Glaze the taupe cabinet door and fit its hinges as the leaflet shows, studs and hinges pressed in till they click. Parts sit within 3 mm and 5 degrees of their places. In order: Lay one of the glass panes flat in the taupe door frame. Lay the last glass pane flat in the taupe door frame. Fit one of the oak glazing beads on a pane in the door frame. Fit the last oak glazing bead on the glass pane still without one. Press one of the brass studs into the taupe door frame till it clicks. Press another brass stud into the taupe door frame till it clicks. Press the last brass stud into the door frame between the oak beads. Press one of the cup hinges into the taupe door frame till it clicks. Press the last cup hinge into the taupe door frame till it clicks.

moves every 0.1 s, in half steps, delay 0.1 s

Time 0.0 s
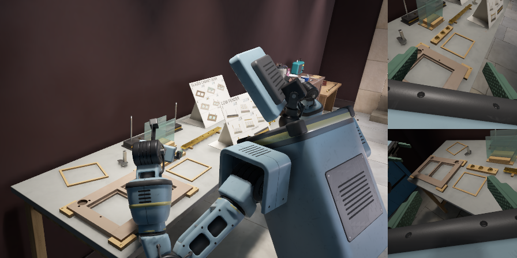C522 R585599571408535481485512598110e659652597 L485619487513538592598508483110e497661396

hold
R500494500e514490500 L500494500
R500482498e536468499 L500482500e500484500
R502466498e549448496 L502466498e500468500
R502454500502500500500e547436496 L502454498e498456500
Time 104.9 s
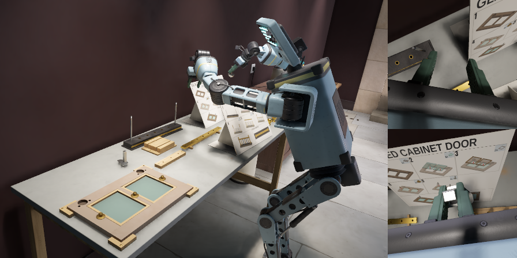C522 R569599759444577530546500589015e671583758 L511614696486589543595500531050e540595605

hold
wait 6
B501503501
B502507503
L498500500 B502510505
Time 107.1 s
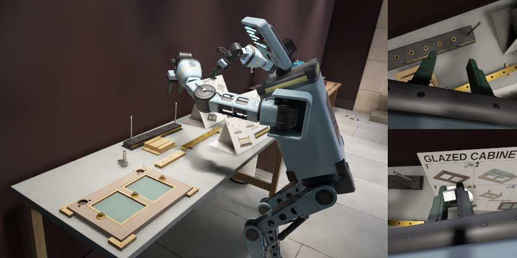C522 R532599722441577524537500593015e632583730 L481614654481589541591500541050e519595564

B509538517
B509539517
B509539517
B509539517
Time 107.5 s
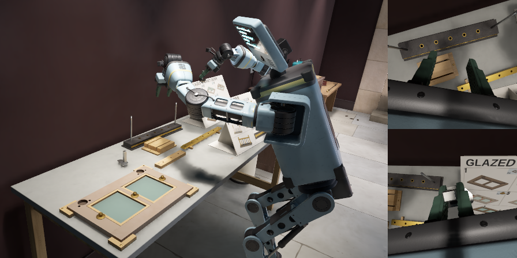C522 R516599702440577521532500595015e614583715 L468614631479589540589500546050e510595543

B509538517
B509537517
B509536517
B508535516
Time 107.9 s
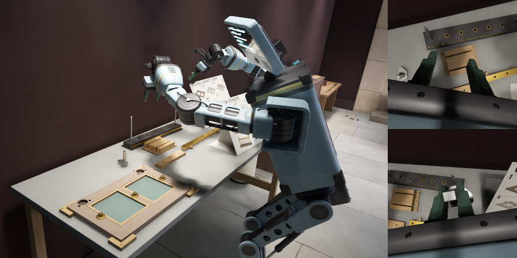C522 R500599681439577517527500596015e598583700 L456614608477589539586500550050e503595523

B508533515
B508531514
B507529513
B506527512
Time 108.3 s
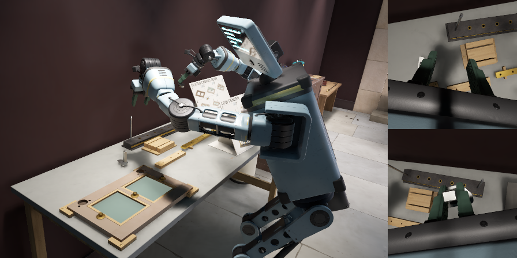C522 R487599663438577515523500597015e584583686 L446614588476589538584500554050e497595505

B506525511
B506522510
B505519508
B504516507
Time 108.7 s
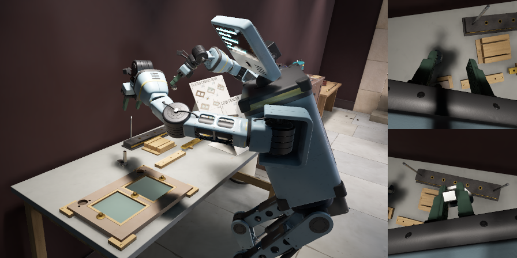C522 R478599649438577513519500598015e575583676 L440614573474589537582500557050e494595492

B503512506
B502509504
B501506502
hold
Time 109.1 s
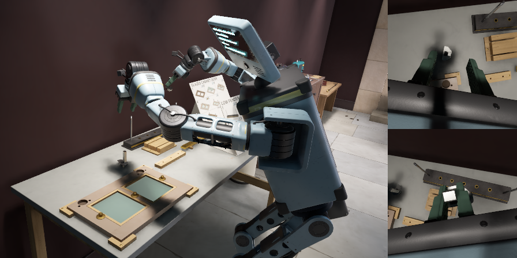C522 R474599642438577512518500598015e572583672 L437614565474589537581500558050e493595487

hold
hold
L500524502
L500552500
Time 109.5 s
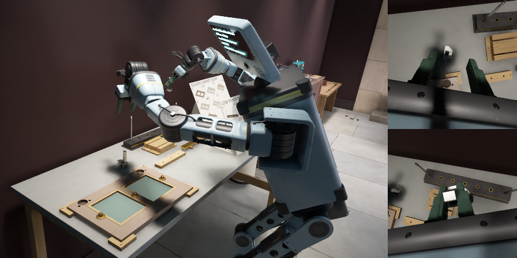C522 R474599642438577512518500598015e572583672 L437614566474589537581500558050e493596487

L498574500
L500584502
L501590504
L500590502
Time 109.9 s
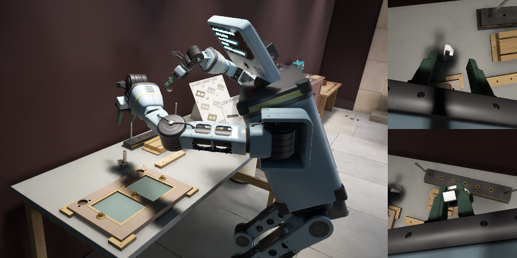C522 R474599642438577512518500598015e572583672 L437631566474589537581500558050e493606484

L500588502
L500582502
L500564502
L500546500
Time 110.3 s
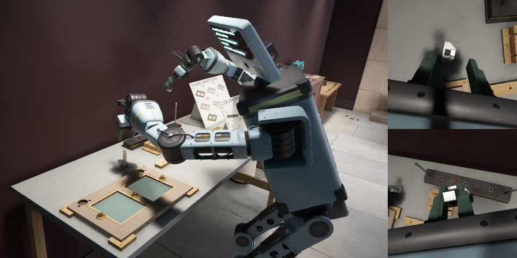C522 R474599642438577512518500598015e572583672 L437650566474589537581500559050e495615483

L500524500
hold
hold
hold
